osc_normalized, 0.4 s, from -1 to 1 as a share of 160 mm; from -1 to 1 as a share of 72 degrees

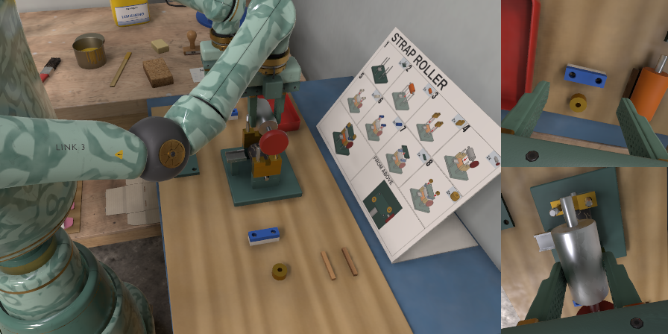R 524 18 176, 0 0 -100, 100 -1 0, 39. L 490 242 101, 0 -1 -100, -100 0 0, 72. Base. Camera 330 -609 686, 19 69 -70, 97 -23 3

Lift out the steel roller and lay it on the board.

[-0.005, 0.004, 0.008, 0.000, 0.000, 0.000, 0.48, -0.002, 0.000, 0.005, 0.000, 0.000, 0.000, -0.32, 0.000, 0.000, 0.000]
